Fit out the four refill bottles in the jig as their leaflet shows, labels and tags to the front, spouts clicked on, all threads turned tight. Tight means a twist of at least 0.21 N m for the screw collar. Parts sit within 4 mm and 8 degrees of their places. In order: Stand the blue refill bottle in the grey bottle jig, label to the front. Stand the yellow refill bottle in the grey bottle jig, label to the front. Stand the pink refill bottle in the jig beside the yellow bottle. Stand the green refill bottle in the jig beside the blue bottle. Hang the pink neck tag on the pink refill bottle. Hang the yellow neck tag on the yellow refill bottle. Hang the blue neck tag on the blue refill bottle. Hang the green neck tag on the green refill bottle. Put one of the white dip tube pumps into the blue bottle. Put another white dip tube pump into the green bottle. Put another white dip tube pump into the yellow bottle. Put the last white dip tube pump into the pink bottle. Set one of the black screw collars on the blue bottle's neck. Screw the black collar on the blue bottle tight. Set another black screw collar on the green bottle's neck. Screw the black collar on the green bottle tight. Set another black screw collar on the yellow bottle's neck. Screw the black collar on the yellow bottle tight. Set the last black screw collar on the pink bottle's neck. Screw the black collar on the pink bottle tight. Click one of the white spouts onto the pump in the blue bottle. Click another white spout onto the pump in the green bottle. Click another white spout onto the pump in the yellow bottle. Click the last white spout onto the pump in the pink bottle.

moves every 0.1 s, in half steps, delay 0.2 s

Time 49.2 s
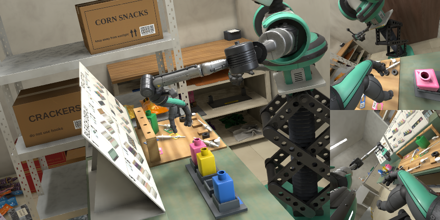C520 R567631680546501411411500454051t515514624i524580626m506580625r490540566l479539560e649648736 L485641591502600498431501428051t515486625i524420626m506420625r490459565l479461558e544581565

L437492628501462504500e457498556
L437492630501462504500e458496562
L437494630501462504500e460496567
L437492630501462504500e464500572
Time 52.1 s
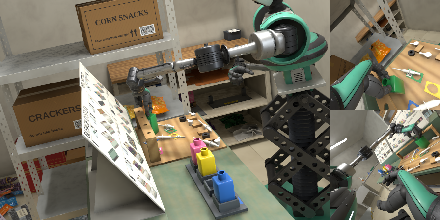C520 R567631680546501411411500454051t515514624i524580626m506580625r490540566l479539560e649648736 L451647659499600500493500400019t515473625i524441626m506438626r490459566l479461559e523587606

L504498500t501489497i499505498l501500497
L510498503i499505498m500505498r500500497
L519494503t501490498r500500497l501499498
L527490504m499506498l500500498e508478465
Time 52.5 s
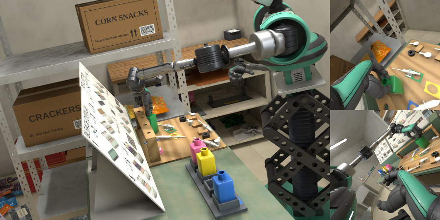C520 R567631680546501411411500454051t515514624i524580626m506580625r490540566l479539560e649648736 L452647659499600500493500400016t515470624i524442625m507437625r490459563l479461557e523587605

L533476502500494500500i499506499r500500497l500500498
L539458500500486500500t502489497r500500497l500500498
L541442495500476500500t502488497l500499498
L539434489500468500500t502487496i498506497m500506497r500499497l500499498
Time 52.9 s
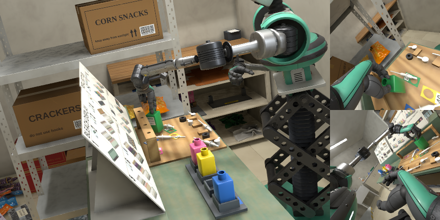C520 R567631680546501411411500454051t515514624i524580626m506580625r490540566l479539560e649648736 L457644660499600499496499400016t515471624i524442626m506437625r490460560l479460554e524583598

L533440487502466499500i498507497m500507497l500499498e533448442
L526454490502472499500t501487496
L515470494501482497500m500506498r499499499l500499499
L506486498
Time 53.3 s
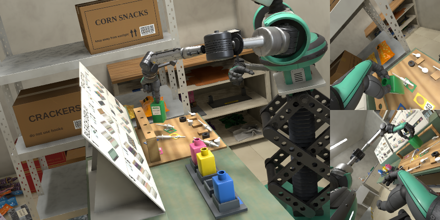C520 R567631680546501411411500454051t515514624i524580626m506580625r490540566l479539560e649648736 L464633658498600499517500401015t515470624i524442625m506438625r491459557l479459552e530573585

hold
hold
B499502498
B495506496
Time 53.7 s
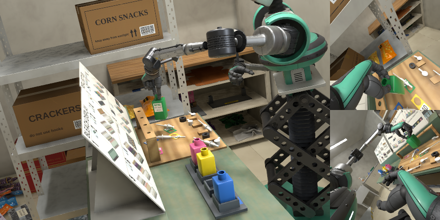C520 R567631680546501411411500454051t515514624i524580626m506580625r490540566l479539560e649648736 L466630658499600499522500402015t515470624i524442625m506437625r490458556l478458551e533570582

B489513492
B484521489
B479528485
B475533482
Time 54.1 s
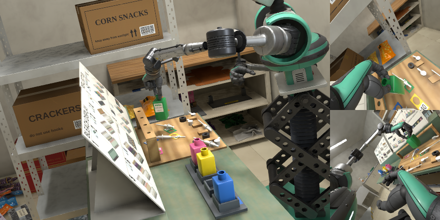C520 R569631678544500410410500456051t515514624i524580626m506580625r490540566l479539560e652648733 L467630657500600499520499402015t515470624i524442625m506437625r490458556l478458551e533570580

B472537479
B470540478
B468542477
B468542477
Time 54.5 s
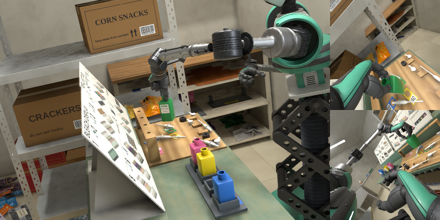C520 R578631662539501408408500461051t515514624i524580626m506580625r490540566l479539560e665648712 L476630647499600499515499401015t515470624i524442625m506437625r490458556l478458551e537570567

B469541477
B471538479
B474534481
B479528484
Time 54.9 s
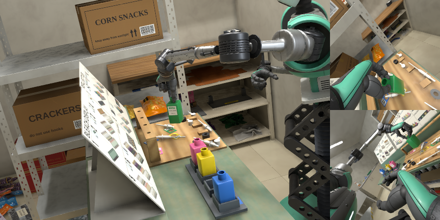C520 R586631647533501406406500467051t515514624i524580626m506580625r490540566l479539560e674648695 L483630639499600500509500400015t515470624i524442625m506437625r490458556l478458551e539570557

B483522488
B488515492
hold
hold
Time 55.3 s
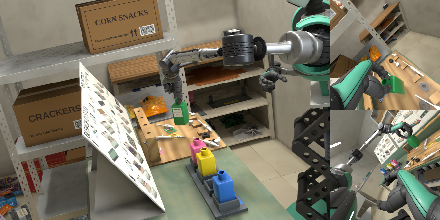C520 R592631636529501404404500471051t515514624i524580626m506580625r490540566l479539560e683648677 L488630631499600500505500400015t515470624i524442625m506437625r490458556l478458551e541570546

hold
hold
hold
hold
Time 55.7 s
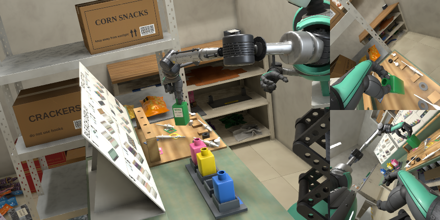C520 R592631636529500404404500471051t515514624i524580626m506580625r490540566l479539560e683648677 L488630632499600499504499400015t515470624i524442625m506437625r490458556l478458551e541570546

hold
hold
L502494488500504500500
L505486470500506500500
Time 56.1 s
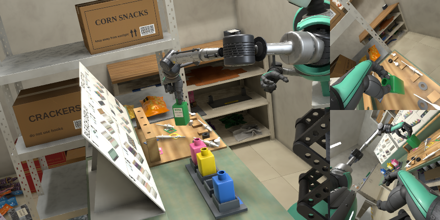C520 R592631636529501404404500471051t515514624i524580626m506580625r490540566l479539560e683648677 L488630632499600500505500400015t515470624i524442625m506437625r490458556l478458551e541570546

L511474440500512500500t502487497m500507497r500499499
L515462419500518500500
L519452396500524500500e536496434
L522448382500528500500
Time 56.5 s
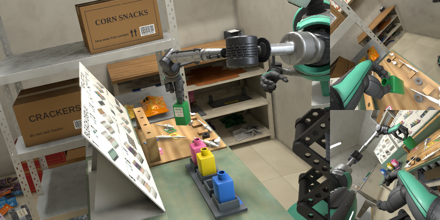C520 R592631636529501404404500471051t515514624i524580626m506580625r490540566l479539560e683648677 L490626621499600500497500400015t515470624i524442625m506438625r490457556l478458551e544571538

L523446373499528498500
L522446371499528498500
L522446371497530499500
L522450371497530499500e538500459
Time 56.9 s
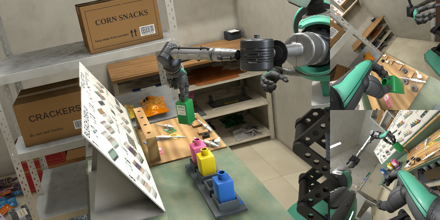C520 R592631636529501404404500471051t515514624i524580626m506580625r490540566l479539560e683648677 L495617600499600500480500402015t515471624i524442625m506438625r490457556l478458551e551571527

L524460370497530499500e537502462
L525472368499530498500e535510464
L524484364499530498500e533510470
L523496362497528499500
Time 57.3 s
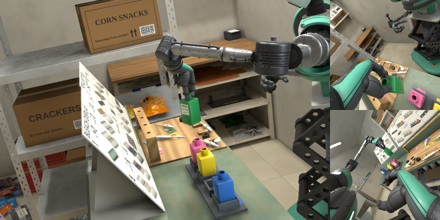C520 R592631636529501404404500471051t515514624i524580626m506580625r490540566l479539560e683648677 L500607571498600501459500409015t515471624i524442625m506438625r490457556l478458551e561573516

L522504365497528499500
L523514373497528499500
L520534389497528497500
L517554407497528497500e514512492
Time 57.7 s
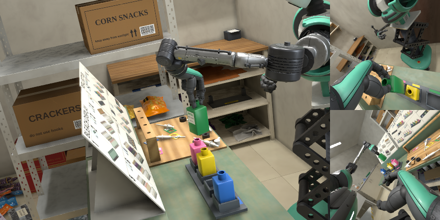C520 R592631636529501404404500471051t515514624i524580626m506580625r490540566l479539560e683648677 L505608544498600502442500419015t515471624i524442625m506438625r490457556l478458551e567576510

L513578424497526499500e510510494
L510598434498526501500e507512495
L509602447497524499500e500514496
L508590460497518499500e496512501
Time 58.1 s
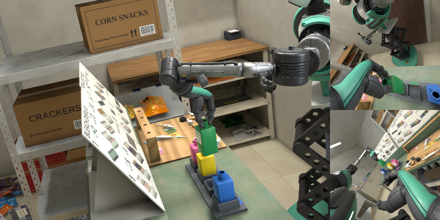C520 R592631636529501404404500471051t515514624i524580626m506580625r490540566l479539560e683648677 L508620530499600502430500429015t515471624i524442625m506438625r490457556l478458551e569578509

L504564477500512500500
L501540487
L502520495500504500500
L502506499498502501500
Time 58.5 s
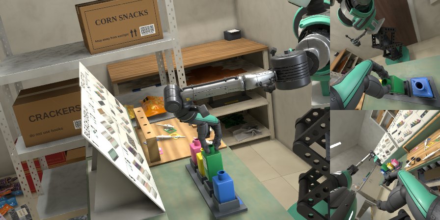C520 R592631636529501404404500471051t515514624i524580626m506580625r490540566l479539560e683648677 L509637522500600502422501438015t515471624i524442625m506438625r490457556l478458551e569581509

hold
L498498501
hold
hold
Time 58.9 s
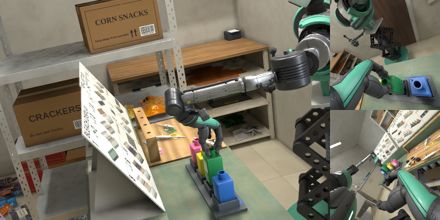C520 R592631636529501404404500471051t515514624i524580626m506580625r490540566l479539560e683648677 L509638522499600501421500438015t515471624i524442625m506438625r490457556l478458551e569581509

hold
hold
L502498499
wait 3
L500498500500490500500
L500498500500480500500
L502496499500462500500
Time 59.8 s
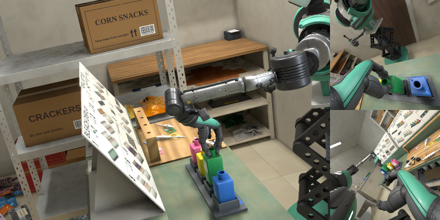C520 R592631636529501404404500471051t515514624i524580626m506580625r490540566l479539560e683648677 L509638522499600501421500438015t515471624i524442625m506438625r490457556l478458551e569581509

L502496499500446500500
L503496501500432500500
L501494502503422501500
L501494502503416501500e571538472
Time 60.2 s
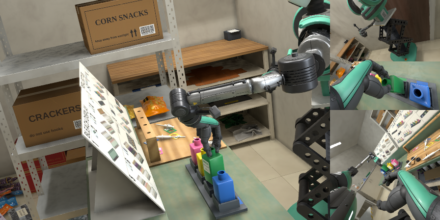C520 R592631636529501404404500471051t515514624i524580626m506580625r490540566l479539560e683648677 L509637522499600500443500418015t515471624i524442625m506438625r490457556l478458551e573583506

L502494499501416502500
L501494502500416500500
L501494502500416500500
L501494502501416502500e575542490
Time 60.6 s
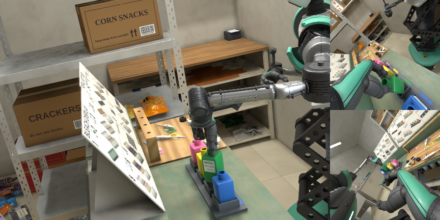C520 R592631636529501404404500471051t515514624i524580626m506580625r490540566l479539560e683648677 L509636522499600500497500400015t515471624i524442625m506438625r490457556l478458551e586590501

L501494502501416502500
L499492503503414501500
L501494502502414499500e562518499
L498494501500416500500
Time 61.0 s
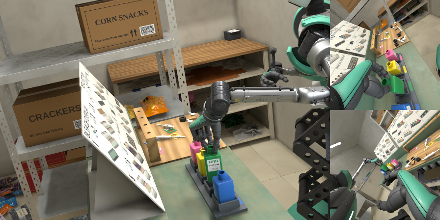C520 R592631636529501404404500471051t515514624i524580626m506580625r490540566l479539560e683648677 L509636522499600499553500415015t515471624i524442625m506438625r490457556l478458551e600597498

L498496501500416500500e546508501
L498496501500416500500
L499498503501416502500
L499500503500416500500e504490499
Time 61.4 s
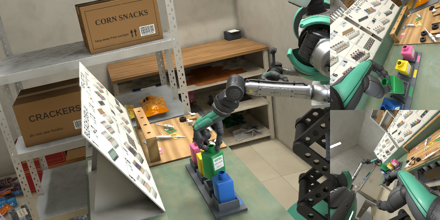C520 R592631636529501404404500471051t515514624i524580626m506580625r490540566l479539560e683648677 L509635522500600499592499460015t515471624i524442625m506438625r490457556l478458551e611599498

L498500501500414500500
L496502500500414500500e473494498
L496504500498416501500
L497504499498416501500
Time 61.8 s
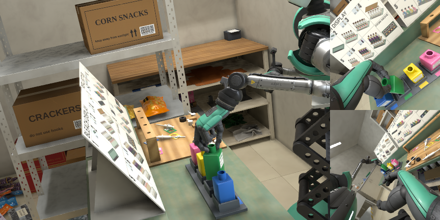C520 R592631636529501404404500471051t515514624i524580626m506580625r490540566l479539560e683648677 L509635522501600499598500518015t515471624i524442625m506438625r490457556l478458551e613598498

L500508500499414498500
L497504499499414498500e419480506
L497504499499414498500
L497506499499414498500
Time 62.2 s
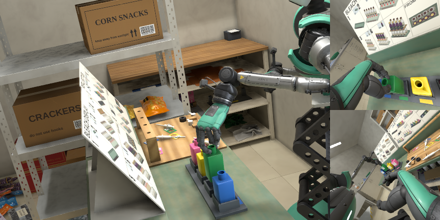C520 R592631636529501404404500471051t515514624i524580626m506580625r490540566l479539560e683647677 L508636522500600499566500575015t515471624i524442625m506438625r490457556l478458551e599593498

L499506498501414497500
L499504498501414497500t500487496i499506498
L501504497499420496500
L499502498499440496500
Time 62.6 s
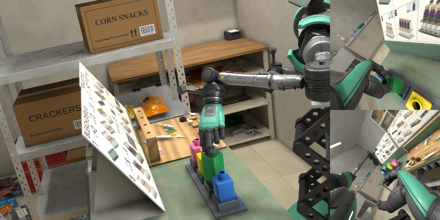C520 R592631636529501404404500471051t515514624i524580626m506580625r490540566l479539560e683648677 L508637522500600500521500598015t515471624i524442625m506438625r490457556l478458551e587589500

L500502500499464498500
L502500499500476500500
L502500499502480499500
L500500500502480499500
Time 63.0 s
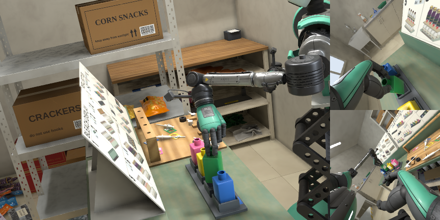C520 R592631636529501404404500471051t515514624i524580626m506580625r490540566l479539560e683648677 L508637522501600499484501599015t514470624i524443625m506438625r490457556l478458551e577585504

L498500501499482498500e484492508
Re500500500 L499500498499480498500e486480508
L501500497500480500500
L499498498501470502500t502487496
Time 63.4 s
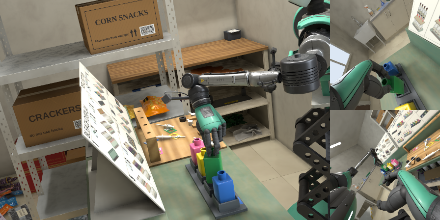C520 R592631636529501404404500471051t515514624i524580626m506580625r490540566l479539560e683648677 L508638522502600500469501595015t514470624i524443625m506438625r490457556l478458551e573583506

Re500502500 L501500497500454500500e475470518
L500502500499452498500
L499500498500462500500
L502502499500478500500
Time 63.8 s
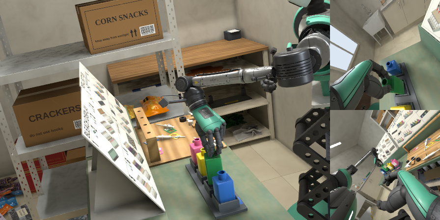C520 R592631636529501404404500471051t515514624i524580626m506580625r490540566l479539560e683648677 L508638521501600500448500585015t515470624i524443625m506438625r490457556l478458551e570579508

hold
hold
L500498500502500499500
hold
